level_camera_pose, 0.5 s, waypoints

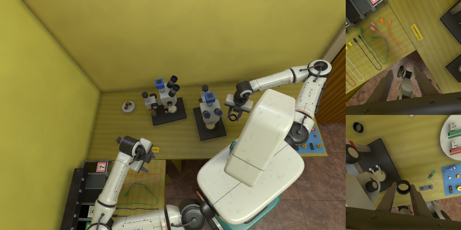R 178 1066 509, -9 99 -5, 91 6 -40, 38. L -257 912 225, 0 100 0, 43 0 90, 60. Base. Camera 1240, -14 88 45, 99 16 0
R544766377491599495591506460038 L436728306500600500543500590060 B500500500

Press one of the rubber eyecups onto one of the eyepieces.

R534726377493599513599508486028
